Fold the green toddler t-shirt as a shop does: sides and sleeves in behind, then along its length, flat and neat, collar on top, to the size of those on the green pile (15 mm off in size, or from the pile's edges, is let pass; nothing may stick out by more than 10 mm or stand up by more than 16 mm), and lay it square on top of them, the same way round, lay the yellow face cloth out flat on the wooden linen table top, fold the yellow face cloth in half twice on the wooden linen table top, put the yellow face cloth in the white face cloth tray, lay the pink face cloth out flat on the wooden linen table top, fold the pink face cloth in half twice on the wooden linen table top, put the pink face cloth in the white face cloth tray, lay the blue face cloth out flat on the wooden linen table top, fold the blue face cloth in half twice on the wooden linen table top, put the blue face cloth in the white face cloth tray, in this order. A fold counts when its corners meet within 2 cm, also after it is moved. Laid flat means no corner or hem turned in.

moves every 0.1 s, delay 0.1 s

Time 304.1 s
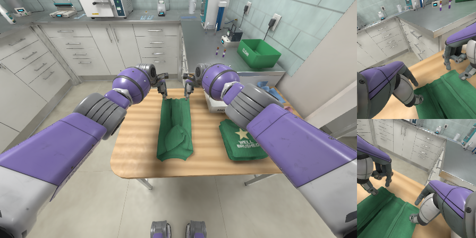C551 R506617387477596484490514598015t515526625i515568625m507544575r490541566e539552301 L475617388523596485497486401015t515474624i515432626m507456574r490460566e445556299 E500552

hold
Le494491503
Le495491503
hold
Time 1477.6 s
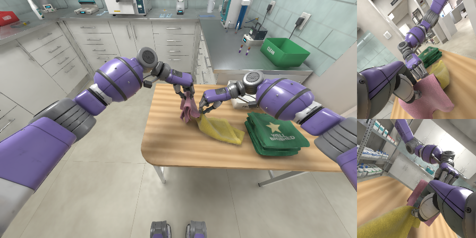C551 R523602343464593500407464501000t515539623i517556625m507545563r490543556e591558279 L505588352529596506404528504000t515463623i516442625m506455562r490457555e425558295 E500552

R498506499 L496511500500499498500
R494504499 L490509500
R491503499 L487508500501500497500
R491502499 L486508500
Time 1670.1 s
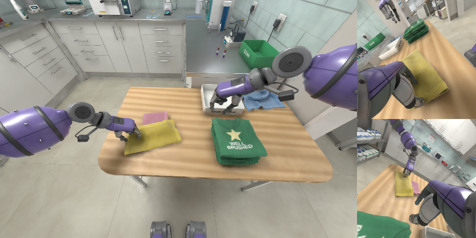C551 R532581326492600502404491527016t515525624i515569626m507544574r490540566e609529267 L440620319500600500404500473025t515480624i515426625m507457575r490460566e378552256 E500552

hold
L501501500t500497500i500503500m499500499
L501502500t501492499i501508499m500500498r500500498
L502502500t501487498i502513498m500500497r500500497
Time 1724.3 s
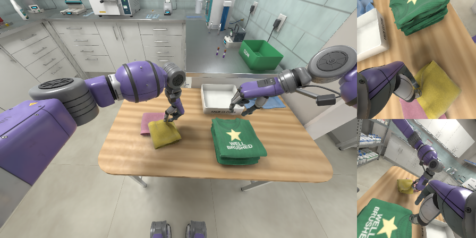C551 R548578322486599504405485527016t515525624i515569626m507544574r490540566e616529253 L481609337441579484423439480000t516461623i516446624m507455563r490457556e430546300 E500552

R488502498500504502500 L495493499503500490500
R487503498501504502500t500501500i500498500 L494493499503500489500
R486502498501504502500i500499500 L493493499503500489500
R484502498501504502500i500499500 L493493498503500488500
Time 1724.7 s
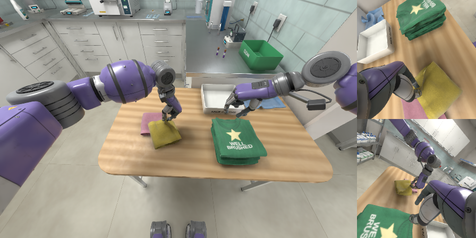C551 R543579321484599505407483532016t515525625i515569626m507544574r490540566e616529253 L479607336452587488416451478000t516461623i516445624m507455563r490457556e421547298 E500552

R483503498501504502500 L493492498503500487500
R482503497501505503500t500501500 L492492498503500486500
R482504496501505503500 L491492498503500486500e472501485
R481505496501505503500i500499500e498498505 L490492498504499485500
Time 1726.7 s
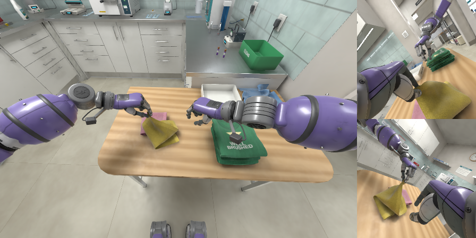C551 R507591323470592524427462557010t515529625i516565626m507544574r490540566e606545267 L461594332547587513416549478000t515460623i516445624m507455563r490457556e383559259 E500552

R492506503501503502500 L493500498502500492500e499505492
R493505503 L494500499502500493500e499503494
R496504502501501501500
R499502501 L499501499500500498500
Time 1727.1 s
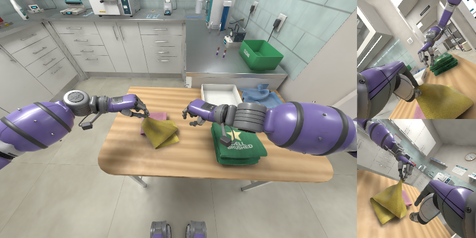C551 R504593324469591526430460559010t515529625i516565626m507544574r490540566e605549268 L459594332556582515421558479000t515460623i516445624m507455563r490457556e382560257 E500552

hold
hold
hold
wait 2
R502499499 L503500498499500503500
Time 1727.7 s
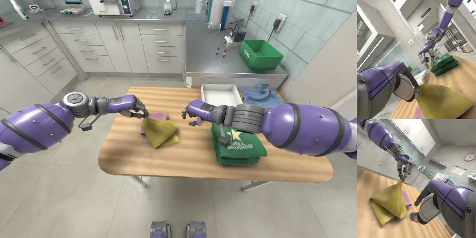C551 R504594324468591526430459559010t515529625i516565626m507544574r490540566e604550268 L459594332557581515422559479000t515460623i516445624m507455563r490457556e382561256 E500552

R504498498500501499500 L507501495499500506500
R506496496 L510501493498500509500
R506496496t499499500i499501500 L511502492497500510500
R507495495500501500500 L512502493497500512500
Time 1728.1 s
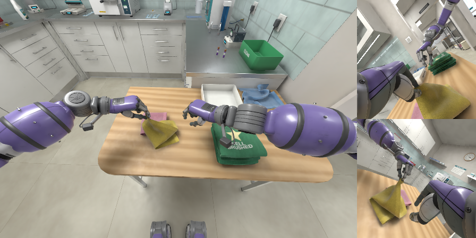C551 R505593324469591526430459559010t515529625i516565626m507544574r490540566e605549267 L461595330551585514418553478000t515460623i516445624m507455563r490457556e382559257 E500552

R507495495499502500500t500499500 L513503493497501513500
R508495494i500501500 L515504495496501514500
R508494494499501499500t500499500 L516505496496500514500
R509494494500502499500 L517505497496500515500
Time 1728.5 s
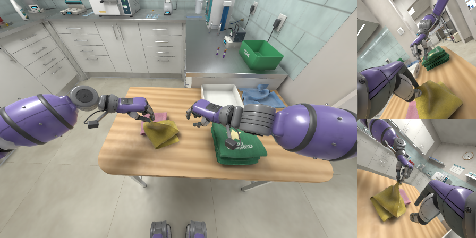C551 R509591321470592526431460561012t515528625i515566626m507544574r490540566e608547263 L466597327533594508409534477000t515460623i516445624m507455563r490457556e383554264 E500552

R509494494t500498500i500501500 L516506497496500516500
R509495494500502500500t500499500 L516507498496500516500
R509493494t500499500i500502500 L515507498496500516500
R509494494499502499500 L514507499496500516500e519494525
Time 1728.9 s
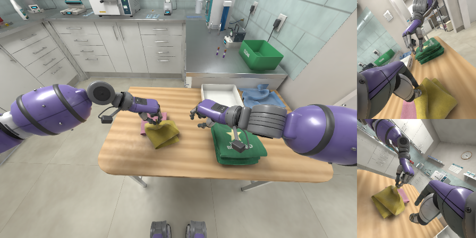C551 R512588319471592527433460562014t515526625i515566626m507544574r490540566e610545260 L471599326514599504404515475000t515460623i516445624m507455563r490457556e387552271 E500552

R509494494t500499500 L513507501496500515500e520494525
R508495495499501499500 L511507503497499514500
R508495495499501500500t500499500i500501500 L510507504497500513500
R507495495500501500500t500499500 L509505506497500513500
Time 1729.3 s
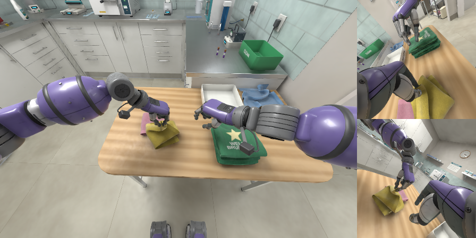C551 R516586317473592527433462564015t515526625i515568626m507544574r490540566e613542257 L476602326493600498403493475000t515460623i516445624m507455563r490457556e395551281 E500552

R507496495500501500500 L509506507497500511500
R505497496500501499500 L507506507497500510500
R504497497 L506504506498500508500
R502498499500501500500 L503502503
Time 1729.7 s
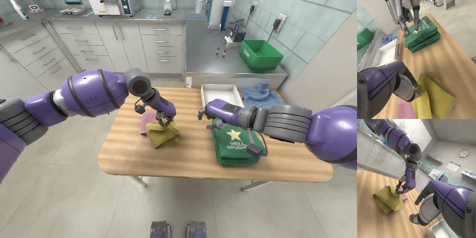C551 R518584315474593527434462565016t515525625i515569626m507544574r490540566e614540254 L479605328477597494406476476000t515460623i516445624m507455563r490457556e404550288 E500552

hold
hold
hold
R499502501500498500500 L499499500501500498500
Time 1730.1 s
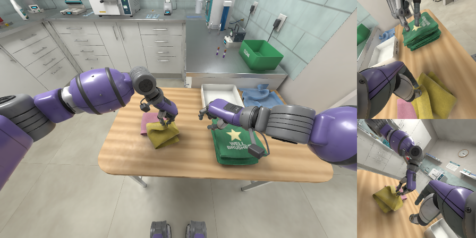C551 R519584314474593527435462566016t515525625i515569626m507544574r490540566e615540253 L479605329473596493407473476000t515460623i516445624m507455563r490457556e407549290 E500552

R498505503500497500500 L498498501501500496500
R497507505500496500500 L496498501501500493500
R495508506500495500500 L496498501502500492500
R494510507499494500500 L495498501503500491500
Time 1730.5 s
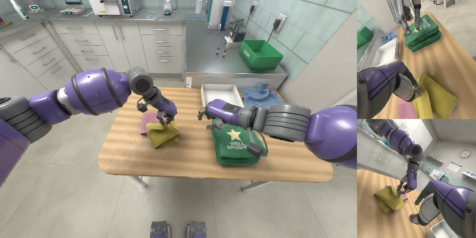C551 R518585315473593526433462564016t515525625i515569626m507544574r490540566e614540254 L479604329478597494406478475000t515460623i516445624m507455563r490457556e404550288 E500552

R493511508499494500500 L495497502503500490500
R493512508500493500500 L495498502502500489500
R492512509500493500500 L494498502503500488500
R491513509500493500500e492497517 L494498501503500488500
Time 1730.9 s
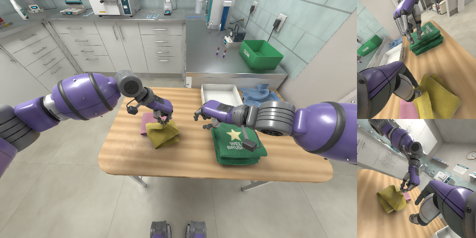C551 R515590318471593523427463558016t515525625i515569626m507544574r490540566e612541258 L477603330492600498404492475000t515460623i516445624m507455563r490457556e398552283 E500552

R491514509500493500500e491496518 L494498502503500488500
R490514509500493500500e490499518 L495498502503500487500
R489515509500494501500t501501500i500499500e489503517 L494500502503500487500
R488514509501496501500e489504516 L494500502503500488500
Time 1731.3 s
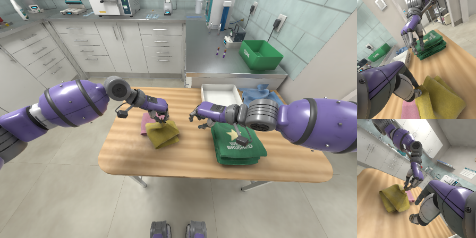C551 R512596322469593520422463550016t515525625i515569626m507544574r490540566e609541265 L476603331509600502404510475000t515460623i516445624m507455563r490457556e393554277 E500552

R488514509501496501500t500501500e488505515 L495499502503500488500
R488515509501496501500e488505515 L495500502503500488500
R487515509501497502500e487504516 L495500502504500488500
R487514508501497502500e487503515 L495501501503500489500
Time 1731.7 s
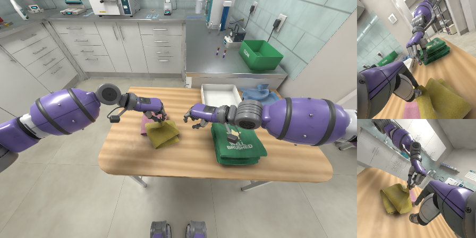C551 R506602326465592519419461544015t515526625i515568626m507544574r490540566e602543274 L474602332528596507408529476000t515460623i516445624m507455563r490457556e389559270 E500552

R487512508501497501500 L496500502503500489500
R488511507500497501500 L497500502502500490500
R489511506500498501500 L498501501502500492500
R491509506501498501500 L497501501502500493500
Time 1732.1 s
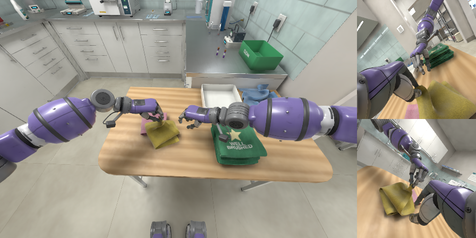C551 R501607329463591518418459541015t515526625i515568626m507544574r490540566e598543279 L473602333541591511412542477000t515460623i516445624m507455563r490457556e389562266 E500552

R493509504 L498501501502500494500
R496504503 L499500501501500496500
L499500500
hold
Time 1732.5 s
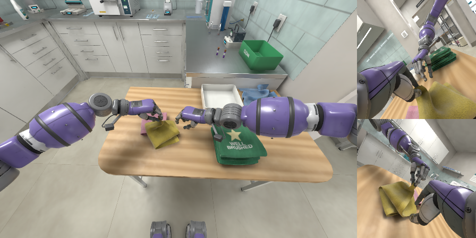C551 R498610331462591518418458539015t515526625i515568626m507544574r490540566e595544282 L472602334548587513416550478000t515460623i516445624m507455563r490457556e389565264 E500552

hold
R496500499500495500500 L500500500500500499500
R495500499500490500500e475452530 L499500500500500498500
R496499502500488500500t500499500i500501500e468450531 L498501500500500498500
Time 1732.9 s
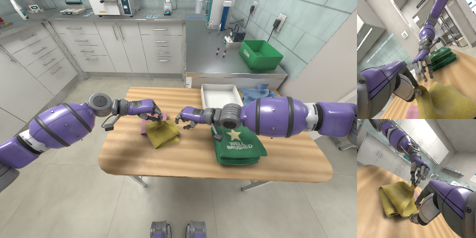C551 R497610330461591517417458537015t515526625i515568626m507544574r490540566e593541284 L472602333549586513416550478000t515460623i516445624m507455563r490457556e389565264 E500552

R497501499500487500500t500500499i499500500e470466522 L498501500501500497500
R496499498500486500500t500499500i500501500e471476518 L499500501501500497500
R496499498500485500500i500500499e475485514 L499500501501500497500
R495501498499485499500t500498500i500501499e479492511 L498501501500500497500
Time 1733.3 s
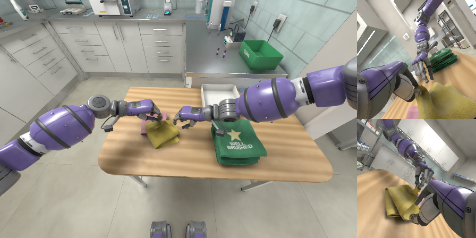C551 R496610330458590510412457521015t515526624i515568626m507544574r490540566e581525294 L472602334552584514418554479000t515460623i516445624m507455563r490457556e389567262 E500552

R494500498500486499500t500499500i500501500e483496508 L498500500501500497500
R494500498500486500500t500499500i500502500e482499508 L498500500501500497500
R495499498500486500500t500499500e484502507 L498500500501500497500
R495501498500486500500e485504506
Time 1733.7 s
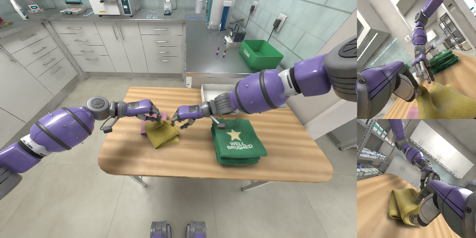C551 R493610329458591500409458500017t515524624i515570625m507544574r490540566e572523299 L471602334556582515421558479000t515460623i516445624m507455563r490457556e390568261 E500552

R494500499500486500500t500499500i499501500e486505505
R494500498500486500500t500499500e485508506 L500501500
R494500499500486500500e487508504
R496502499500490501500e491511503
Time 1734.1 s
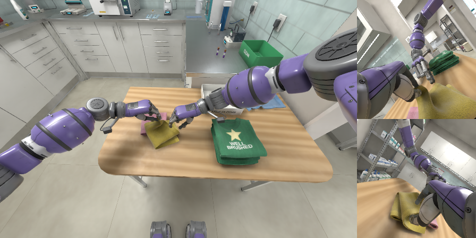C551 R491610328458591493411458484019t515523624i515570625m507544574r490540566e567525300 L471602334557581515422559480000t515460623i516445624m507455563r490457556e390569261 E500552

R498504499499495502500e497513501
R500506500499499503500e502514499
R500507500499500503500e504515498
R500507500499500503500e503514498
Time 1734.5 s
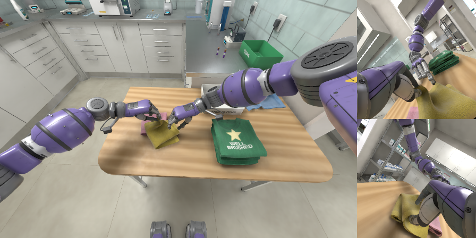C551 R490611327457590488413456477019t515523624i515570625m507544574r490540566e565530301 L471602334557581515422559480000t515460623i516445624m507455563r490457556e390569261 E500552

R500507500499500503500t500501500i500501500e504515497
R499505500t501502500i501500500e503512498
R499503500t501506499i501495499m500500499r500500499e503508498
R498501500500500501500t500502500i500499500m499500500r500499500e502505498
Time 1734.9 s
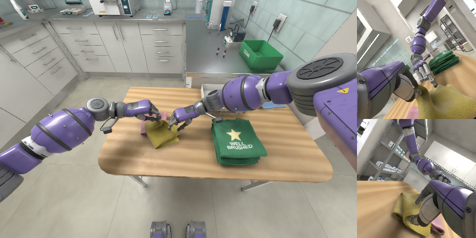C551 R490614327454588487415452477018t515524624i515571625m507544574r490540566e567536300 L471602334557581515422558479000t515460623i516445624m507455563r490457556e390569261 E500552

Rt500503500i500498500e503506498
R498501499500500501500t500502501i500498501m500500501
R498501500t500503500
R497500499500500501500t500504500i500497500r500501500e502505498
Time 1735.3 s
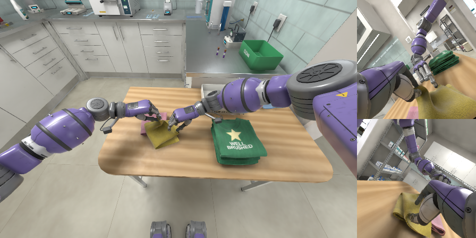C551 R489614327453587487416451477013t515527624i516568625m506544574r490540566e568538299 L471602334557581515422558479000t515460623i516445624m507455563r490457556e390569261 E500552

R497501499t500504500i500495500e503507498
R498500499t500504500i500495500
R498499500t500503500i500496500
R498497500t500504500i500495500
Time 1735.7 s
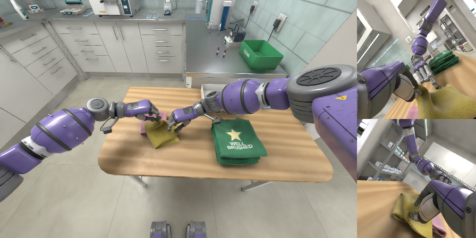C551 R488614326452587487416451477006t515532624i516563626m506544575r490540566e568540299 L471602334557581515422558479000t515460623i516445624m507455563r490457556e390569261 E500552

R498498499t500504499i500496499m500500499r500500499
R498497499t500501500i500498500m499500500r500499500
R498497500t500501500i500499500m499500500
R498498500t500504499i501495499m500500499r500500499
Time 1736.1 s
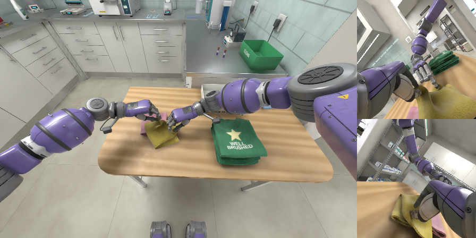C551 R487613326452587487416451477000t516536624i516558625m506544574r490540566e568539299 L471602334557581515422558480000t515460623i516445624m507455563r490457556e390569261 E500552

R498499499t499501500i500498500m501500500r500501500
R498499499t499503500i500496500
Rt500502501i500498501r500500501
Rt500503500i500496500
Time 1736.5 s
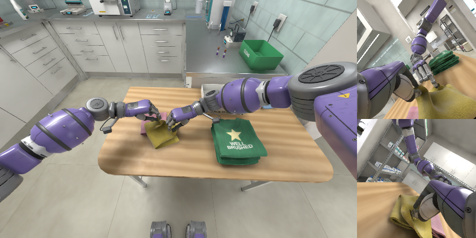C551 R487613326452587487416451477000t515537624i516556625m507544574r490541566e568538299 L471602334557581515422558480000t515460623i516445624m507455563r490457556e390569261 E500552

Rt500504500i500495499
Rt500505500i501495499
Rt500505500
Rt500506500i501495499
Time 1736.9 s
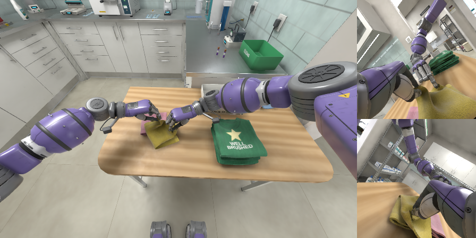C551 R487613326452587487416451477000t515540625i516552626m507544574r490540566e568538299 L471602334557581515422558480000t515460623i516445624m507455563r490457556e390569261 E500552

Rt501507499
Rt501505498i501496499
Rt501511496i501489496m500500498r500500498
Rt501515495i502485495m500500497r500500497
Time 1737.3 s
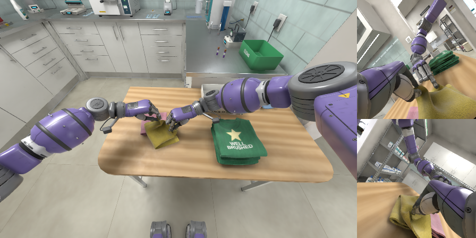C551 R487613326452587487416451477000t515542626i517553626m507544574r490540566e568538299 L471602334557581515422559480000t515460623i516445624m507455563r490457556e390569261 E500552

Rt502516495i503485494m500500497r500500497
Rt502516495m500500497r500500497
Rm500500497r500500497
Rm500500497r500500497
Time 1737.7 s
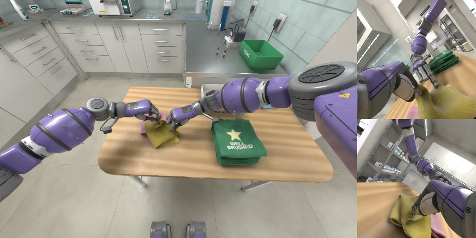C551 R487613326452587487416451477000t515542626i520550626m507544570r490540562e568538299 L471602334557581515422558480000t515460623i516445624m507455563r490457556e390569261 E500552

Ri499486494m500500497r500500497
Rt501506498i497494498m500500497r500501497
Rt500501498i497498499m500500499r500501499
Rm500500502r500500502
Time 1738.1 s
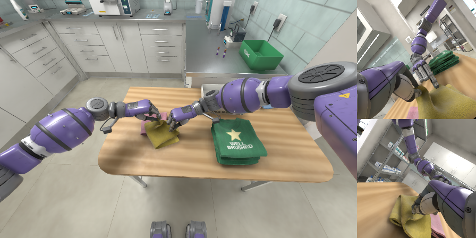C551 R487613326452587487416451477000t515543625i519552626m507544567r490541559e568538299 L471602334557581515422558480000t515460623i516445624m507455563r490457556e390569261 E500552

Rm500500504r500500504
Rm500500504r500500504
Rt501503499i500501500m500500503r500500503
Rt501504499i500501500m500500503r500499503
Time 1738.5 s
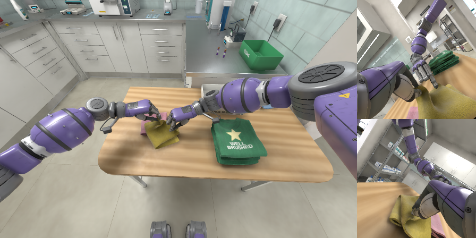C551 R487613326452587487416451477000t514540625i517550625m507544570r490541562e568538299 L471602334557581515422558480000t515460623i516445624m507455563r490457556e390569261 E500552

hold
Rt501503499
Rm499500501r500500501
Rt500503499
Rm500500501
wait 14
R500502500500501497500 L502501500500500499500
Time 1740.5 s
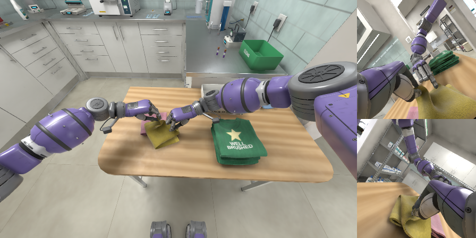C551 R487613326452587487416451477000t514539625i518550625m506544574r490540565e568538299 L471602334557581515422558480000t515460623i516445624m507455563r490457556e390569261 E500552

R500505500501503494500 L503503499500500498500
R499506500502503493500t501509498i501496499m500500499r500500499 L504505499
R500506499502503493500t501514497i501492497m500500497r500501498 L504504499500500498500
R500505499502503492500t502518495i502488495r500500497 L504504500501500498500
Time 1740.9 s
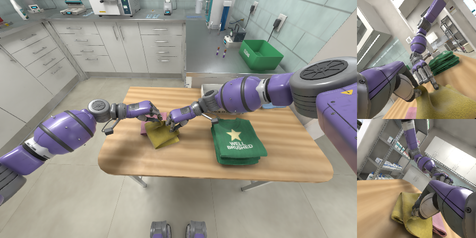C551 R487615326459590490412457479000t514540625i518550625m506544573r490540565e568536300 L472603334558580515423560480000t515460623i516445624m507455563r490457556e390570261 E500552

R500505499502503492500m500500497r500500497 L504504500e502502500
R501503498501503494500m500500497r500500497e503494499 L504504500e502500501
R503502496501503496500m500500497r500500497 L504502500e501500501
R505501494501504496500m500500497r500500497 L504503499e502502500
